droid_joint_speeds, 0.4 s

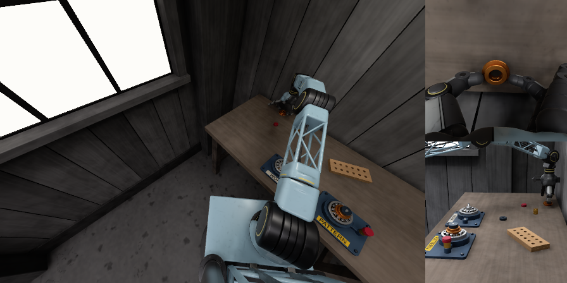R joints 21 73 8 40 -8 68 -60, 945 -295 885, 0 0 -100, 72 70 0, 48, tips 0 -37 158, 30 124 157, 0 35 160, -30 122 160. Torso joints 548. Base. Camera 13 209 1689, 58 5 -81, 9 -100 0

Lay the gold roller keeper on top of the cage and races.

[0.00, 0.00, 0.00, -0.01, 0.00, 0.00, 0.00, 0.84, 0.000, 0.022, 0.000, 0.000, 0.000, 0.000, 0.000, -0.014, 0.000, 0.000, 0.000, 0.000, 0.000, 0.000, 0.000, 0.000]
